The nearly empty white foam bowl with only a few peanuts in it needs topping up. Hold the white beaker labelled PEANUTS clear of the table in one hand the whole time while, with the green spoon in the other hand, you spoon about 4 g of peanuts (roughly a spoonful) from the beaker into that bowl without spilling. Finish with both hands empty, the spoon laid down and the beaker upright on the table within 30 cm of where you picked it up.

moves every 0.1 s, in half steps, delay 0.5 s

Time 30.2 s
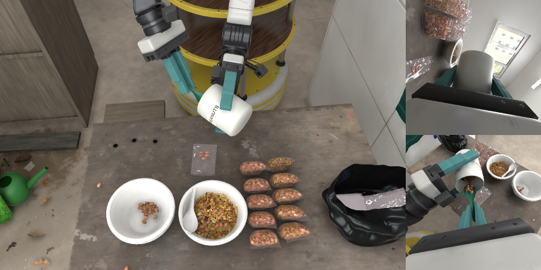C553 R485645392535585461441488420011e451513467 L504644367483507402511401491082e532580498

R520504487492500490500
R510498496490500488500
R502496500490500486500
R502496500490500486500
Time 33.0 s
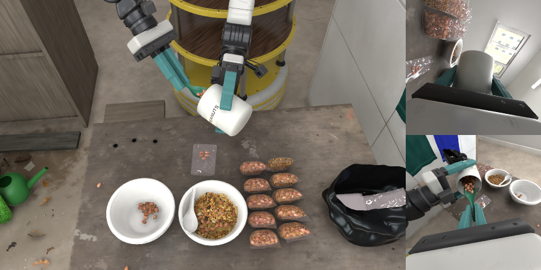C553 R482643394552567447438487423010e427530485 L504644367483507402511401491082e532580498

R458514443500514500500e509524472 L506502498506500508500
R456514429502518502500 L512506494511500516500
R457516421502520504500 L518510489517500521500
R459518421504520506500 L520514487521500525500
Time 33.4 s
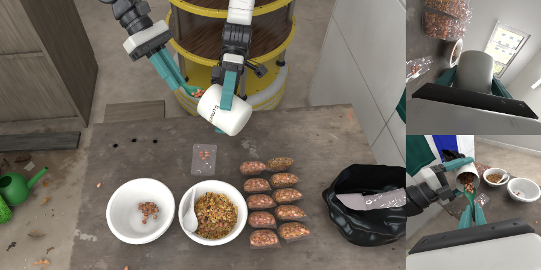C553 R479644395552566445437487424010e425532488 L504644367483507402511401491082e532580498

R461518421506520506500 L522514487523500527500
R463516419506520506500 L522516487525502529500
R463518421506522506500 L516514489525502529500
R463518421506522506500 L512516496523500529500
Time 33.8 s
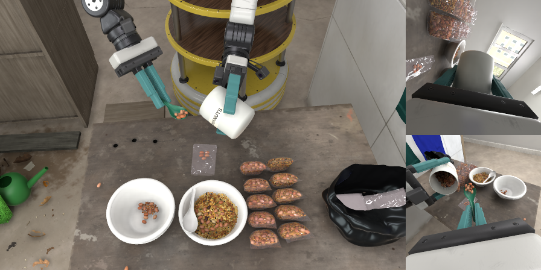C553 R470647383546566440429487431011e426537483 L505645366483511402517402487082e534580498

R463520421508518508500 L504512502523498529500
R467520423508516512500 L496508510521498529500
R476516437509506518500 L487504518521496529500
R480510455507496522500 L479506527521496529500
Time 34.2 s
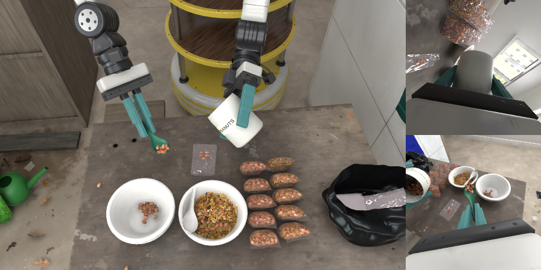C553 R460653363534570437419487443011e436540469 L510649362478525406539414468082e540579496

R487508468507492524500 L471502531521496529500
R491508478507490524500 L471504533521496529500
R495508482507486522500 L471504533521496529500
R493506482507486522500 L469504533523496531500
